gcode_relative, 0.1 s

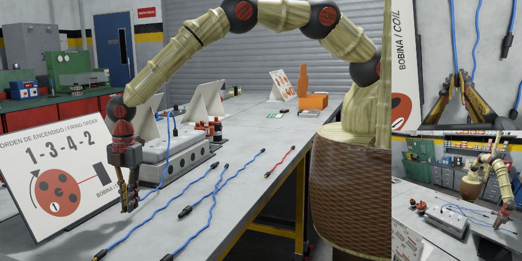R 606 476 52, 0 1 -100, -98 -19 0, 13. Base. Camera -94 1177 480, 53 -82 -22, -84 -54 -4

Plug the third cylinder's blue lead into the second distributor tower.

G91 G1 X-1.8 Y-20.9 Z14.3 A-0.1 B0.0 C-4.0 S0.0
